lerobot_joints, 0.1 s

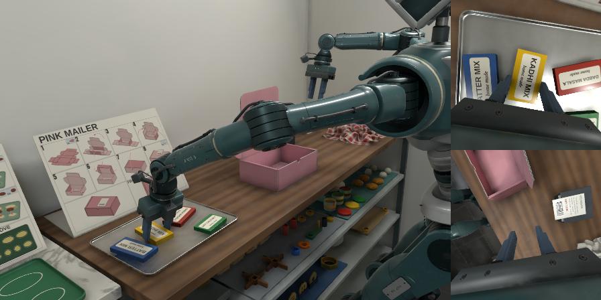R joints 111 54 -108 86 113 -81 -47, 518 -284 1020, 5 24 -97, 97 -23 0, 39. L joints 85 65 -115 63 107 -44 -12, 531 542 802, 33 -2 -94, -8 -100 -1, 57. Torso joints 375. Base. Camera -240 1124 1340, 63 -71 -32, -76 -65 -4
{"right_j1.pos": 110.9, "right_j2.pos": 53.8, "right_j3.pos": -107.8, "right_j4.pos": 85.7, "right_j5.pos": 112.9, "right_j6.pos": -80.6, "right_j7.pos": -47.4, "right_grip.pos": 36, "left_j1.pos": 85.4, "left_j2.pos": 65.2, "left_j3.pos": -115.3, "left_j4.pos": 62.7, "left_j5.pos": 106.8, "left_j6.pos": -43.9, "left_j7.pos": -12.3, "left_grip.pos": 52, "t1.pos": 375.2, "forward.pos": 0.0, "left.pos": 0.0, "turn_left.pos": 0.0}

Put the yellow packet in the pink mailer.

{"right_j1.pos": 111.0, "right_j2.pos": 53.9, "right_j3.pos": -107.8, "right_j4.pos": 85.9, "right_j5.pos": 112.9, "right_j6.pos": -80.6, "right_j7.pos": -47.4, "right_grip.pos": 36, "left_j1.pos": 90.2, "left_j2.pos": 67.3, "left_j3.pos": -116.1, "left_j4.pos": 66.6, "left_j5.pos": 103.9, "left_j6.pos": -47.1, "left_j7.pos": -9.3, "left_grip.pos": 43, "t1.pos": 374.9, "forward.pos": 0.0, "left.pos": 0.0, "turn_left.pos": 0.0}
